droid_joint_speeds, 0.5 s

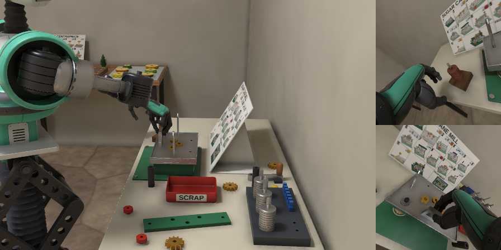R joints 75 -4 -93 69 38 -93 109, 515 87 141, 2 1 -100, 84 -54 2, 7, tips 15 35 124, 23 58 125, 6 57 125, -10 43 56, -22 42 51. L joints 57 71 -80 96 22 -26 67, 563 358 125, 29 -1 -96, -96 0 -29, 43, tips 15 -17 125, 24 -76 125, 7 -76 125, -10 -40 66, -21 -39 60. Torso joints 338. Base. Camera -199 -1276 692, 50 81 -33, 85 -52 0

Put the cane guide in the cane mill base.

[0.00, 0.00, 0.00, -0.01, 0.00, 0.01, 0.00, 0.86, -0.004, -0.038, 0.011, 0.002, 0.024, 0.006, 0.001, 0.024, 0.008, 0.000, 0.000, 0.000, 0.000, 0.000, 0.000, 0.00, 0.00, 0.00, 0.00, 0.00, 0.00, 0.00, 0.55, 0.000, 0.000, 0.000, 0.000, 0.000, 0.000, 0.000, 0.000, 0.000, 0.000, 0.000, 0.000, 0.000, 0.000, 0.000, 0.000, 0.000, 0.000, 0.000]
